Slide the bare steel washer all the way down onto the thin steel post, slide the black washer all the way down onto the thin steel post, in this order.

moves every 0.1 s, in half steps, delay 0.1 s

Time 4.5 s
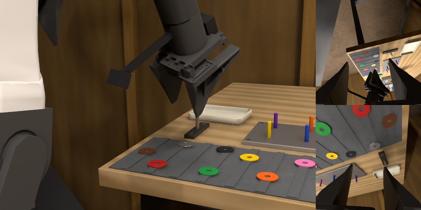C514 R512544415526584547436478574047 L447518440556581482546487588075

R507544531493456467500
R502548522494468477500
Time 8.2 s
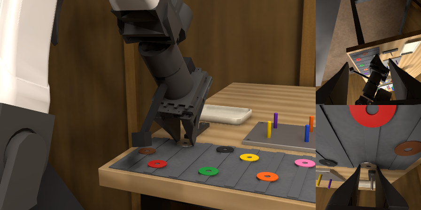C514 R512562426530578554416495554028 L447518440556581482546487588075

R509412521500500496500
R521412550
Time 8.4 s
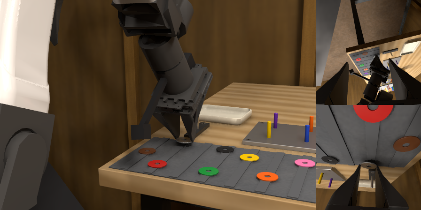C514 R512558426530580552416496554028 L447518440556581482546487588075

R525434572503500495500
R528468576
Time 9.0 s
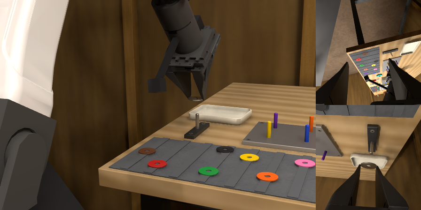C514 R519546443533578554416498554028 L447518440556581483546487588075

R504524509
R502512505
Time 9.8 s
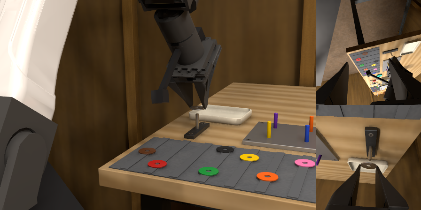C514 R520551446533578553416498554028 L447518440556581482546487588075

R496518498
R498518499
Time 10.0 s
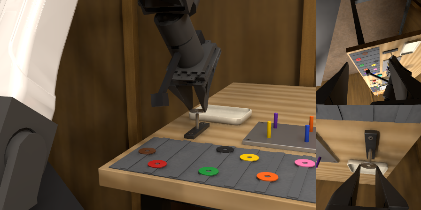C514 R519552445533578553416498554028 L447518440556581482546487588075

R499516502
R497514501
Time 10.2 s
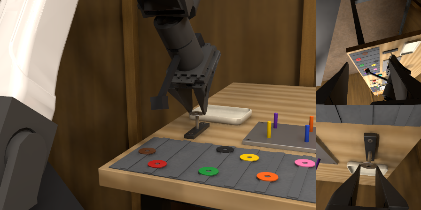C514 R519553445533578553416498554028 L447518440556581482546487588075

R498518499
hold
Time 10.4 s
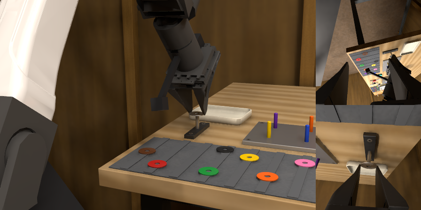C514 R519554446533577554416498554028 L447518440556581482546487588075

hold
hold
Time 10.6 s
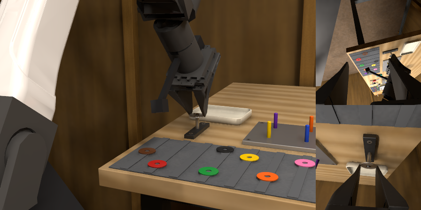C514 R519554446533577554416498554028 L447518440556581482546487588075

R497518496
R496526495
R497528496
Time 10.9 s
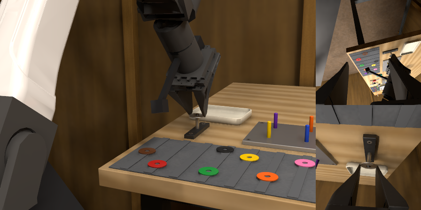C514 R519555446533577554416498554028 L447518440556581482546487588075

R497526496
R496526495
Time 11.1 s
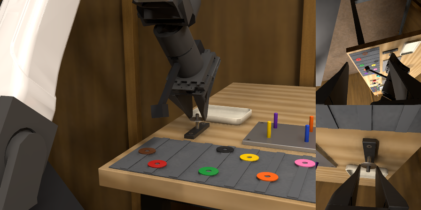C514 R520557446533577554416499554028 L447518440556581482546487588075

R498524495
R496522495
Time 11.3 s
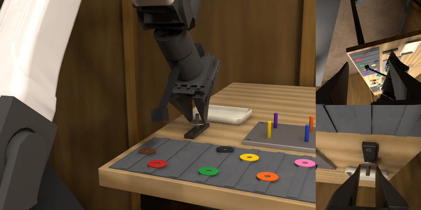C514 R520558446533577554416499554028 L447518440556581482546487588075

R493520496497500501513
hold
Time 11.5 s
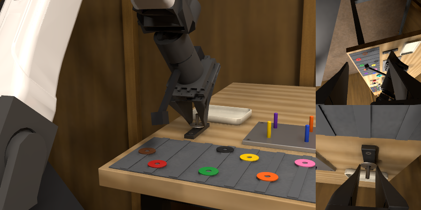C514 R519560446533577554416499554028 L447518440556581482546487588075

R497512494
hold
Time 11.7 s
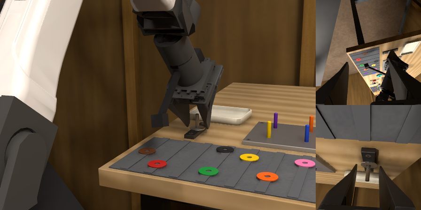C514 R519560446533577554416499554041 L447518440556581482546487588075

hold
hold
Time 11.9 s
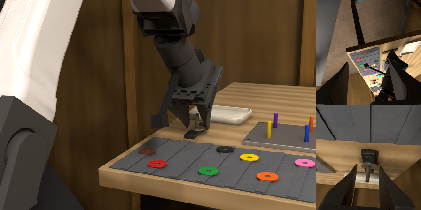C514 R519561445533578554416499554041 L447518440556581482546487588075

R498490499499498502500
R498468499499494502500
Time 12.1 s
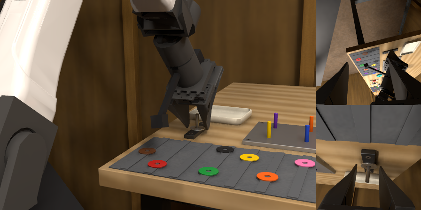C514 R519560445533578554416499554041 L447518440556581482546487588075

R497438494499490502500
R505418482502490501500
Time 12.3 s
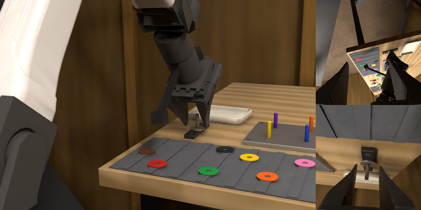C514 R519558445531579553415498552041 L447518440556581482546487588075

R518430457504488500500
R529460432504488500500
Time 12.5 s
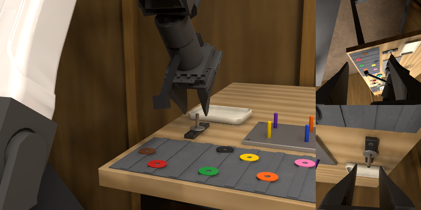C514 R519551442528579554413498549041 L447518440556581482546487588075

R532492413502488501500
R530508414499488502500
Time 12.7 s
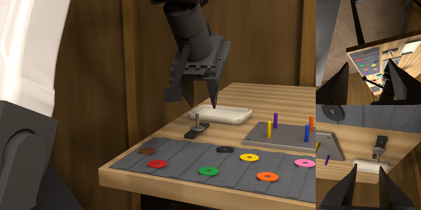C514 R523548435526578557411497545041 L447518440556581482546487588075

R524516424501486503500
R521520439502488501500
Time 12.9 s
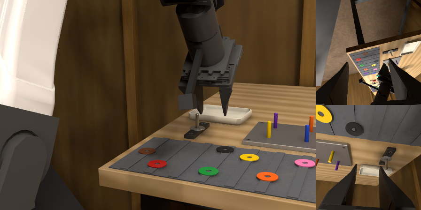C514 R526549426523579557409497542041 L447518440556581482546487588075

R515528458503490499500
R509534473503494499500
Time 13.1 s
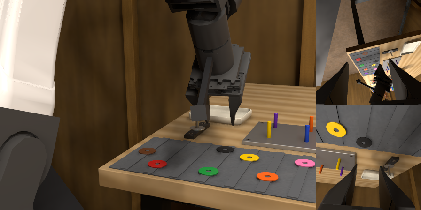C514 R527552420521579558408496538041 L447518440556581482546487588075

R506530485503496499500
R505524491
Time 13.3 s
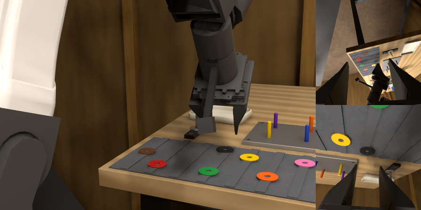C514 R528556418520578559407496536041 L447518440556581482546487588075

R503516495
R500512496
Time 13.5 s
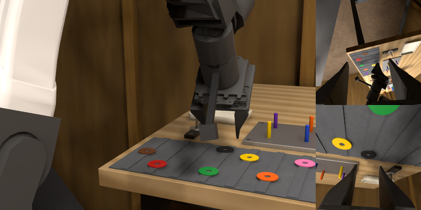C514 R529557418520578560407496536041 L447518440556581482546487588075

hold
hold
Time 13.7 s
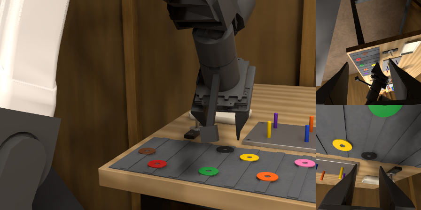C514 R529557418520578560407496536041 L447518440556581482546487588075

R498516495498500504500
R498524495
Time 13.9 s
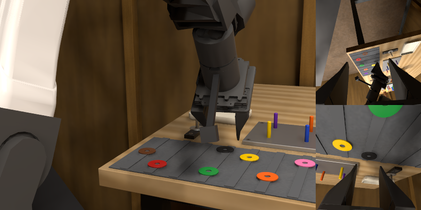C514 R529557418520578560407496536041 L447518440556581482546487588075

R497526496496500503500
R500524500
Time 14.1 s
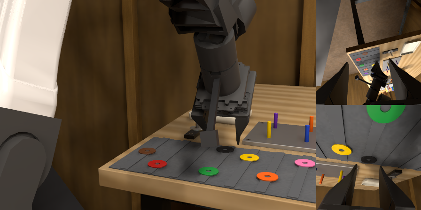C514 R528560417519578559407495536041 L447518440556581482546487588075

R504520500499500502500
R502514501500498500493
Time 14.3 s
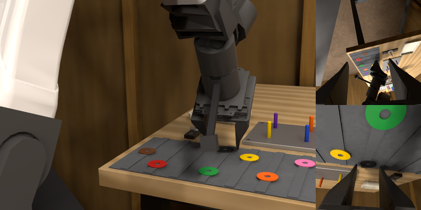C514 R529562417519579558407495536041 L447518440556581482546487588075

R501512498
R498516495499500502500
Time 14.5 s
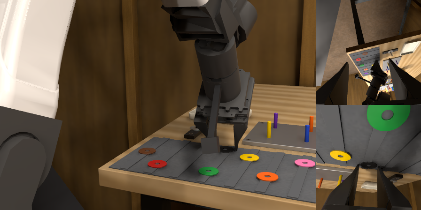C514 R529562417519579559407496536034 L447518440556581482546487588075

hold
hold
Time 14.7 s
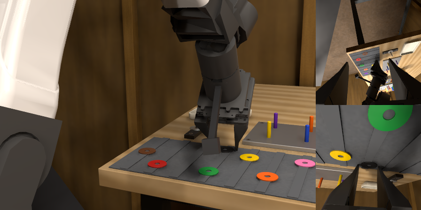C514 R529562418519578559407495536034 L447518440556581482546487588075

R497516494497500501496
hold
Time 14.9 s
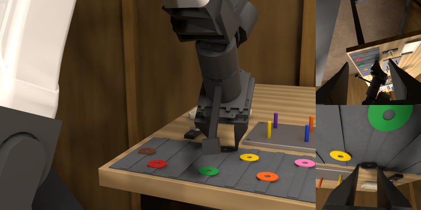C514 R529562418519578559407495535031 L447518440556581482546487588075

hold
R497516492496500503494
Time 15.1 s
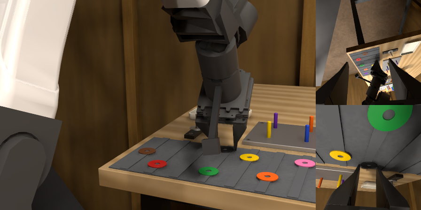C514 R529562418519578559407495535031 L447518440556581482546487588075

R497516492
hold
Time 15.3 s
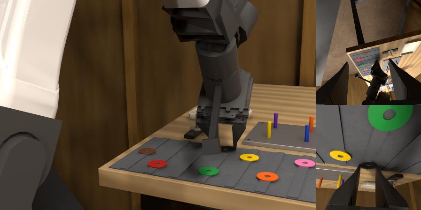C514 R529562418519578559407495535029 L447518440556581482546487588075

hold
R497516492497500501494
hold
R496516491496500503500
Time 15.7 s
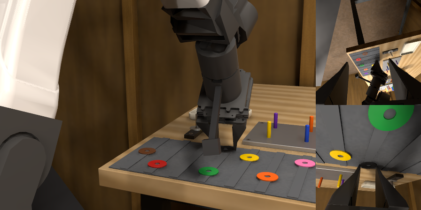C514 R529562418519578560407496535028 L447518440556581482546487588075

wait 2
R494496495
R492474498
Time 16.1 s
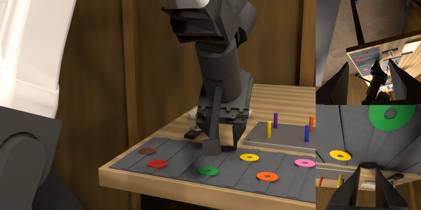C514 R529562418519578560407496535028 L447518440556581482546487588075

R494442503
R492418520502500501500
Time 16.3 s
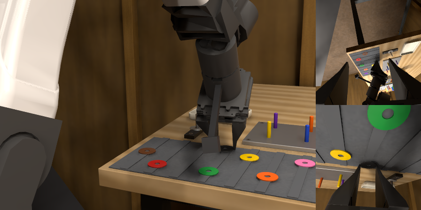C514 R528561417518579558407495535028 L447518440556581482546487588075

R486414544
R479430566
